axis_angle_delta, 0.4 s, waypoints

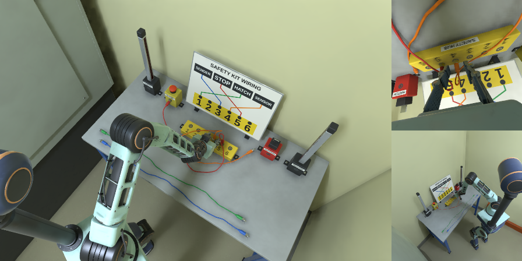R 609 207 895, 63 27 -73, -38 92 1, 42. Base. Camera 197 -212 2088, 28 37 -89, 81 -58 1

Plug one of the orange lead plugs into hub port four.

position: -1.8 -0.8 2.1; rotation: -0.11 0.16 -0.98 0.3
base: 0.0 0.0 0.0
